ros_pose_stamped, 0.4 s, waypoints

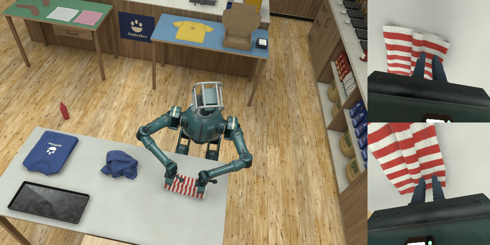R 481 -141 845, -4 1 -100, 99 -16 -4, 16. L 495 68 845, -4 0 -100, 100 1 -4, 16. Base. Camera 1462 -2 2618, -66 -7 -75, -18 98 7
right_pose: {position: {x: 0.4814, y: -0.1409, z: 0.8446}, orientation: {x: -0.763, y: -0.646, z: 0.010, w: 0.017}}
right_gripper: {position: 0.0155}
left_pose: {position: {x: 0.4952, y: 0.0682, z: 0.8447}, orientation: {x: -0.703, y: -0.711, z: 0.015, w: 0.012}}
left_gripper: {position: 0.0160}
base: {forward: 0.0000, left: 0.0000, turn_left: 0.000}

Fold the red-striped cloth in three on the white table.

right_pose: {position: {x: 0.4814, y: -0.1408, z: 0.8426}, orientation: {x: -0.762, y: -0.647, z: 0.011, w: 0.015}}
left_pose: {position: {x: 0.4954, y: 0.0683, z: 0.8429}, orientation: {x: -0.703, y: -0.711, z: 0.015, w: 0.011}}
